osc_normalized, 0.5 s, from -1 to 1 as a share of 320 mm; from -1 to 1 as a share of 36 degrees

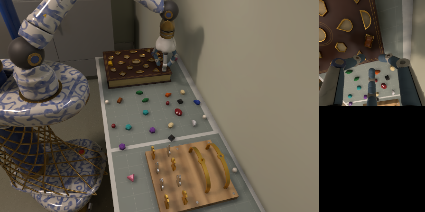R 539 216 90, 1 0 -100, 90 -43 1, 37, tips 0 -27 147, 23 13 146, -23 13 146. Base. Camera 545 -653 711, -1 70 -72, 99 8 7

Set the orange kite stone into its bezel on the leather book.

[0.075, -0.278, -0.083, -0.007, 0.005, 0.993, 0.46, 0.000, 0.000, 0.000, 0.000, 0.000, 0.000, 0.000, 0.000, 0.000, 0.000, 0.000, 0.000]
